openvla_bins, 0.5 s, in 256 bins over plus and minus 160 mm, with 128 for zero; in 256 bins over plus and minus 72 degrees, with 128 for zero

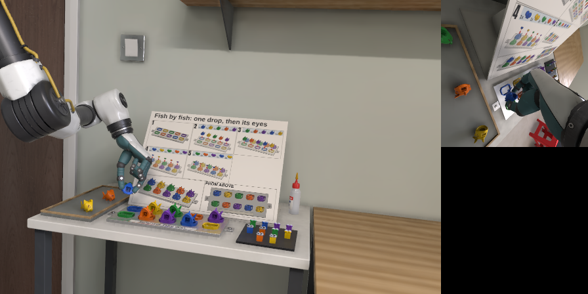R -245 105 1080, -23 95 -20, 90 28 32, 11, tips 15 29 124, 15 64 126, 7 45 63, -10 42 56, -22 42 51. Base. Camera 336, 6 -99 -13

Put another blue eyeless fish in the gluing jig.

137 135 125 148 176 115 0 128 128 128 128 128 128 128 128 128 128 128 128 128 128 128 128 128 128
